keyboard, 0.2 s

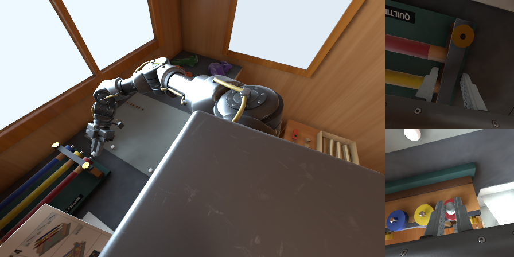R -436 602 326, -33 71 -62, 88 0 -47, 18. L -657 591 -16, 1 100 0, -48 0 -88, 40. Base. Head -64 53. Camera 704, 0 80 61, 100 0 0

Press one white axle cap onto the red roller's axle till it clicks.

R> a1 f3 s2 x18 L> f5
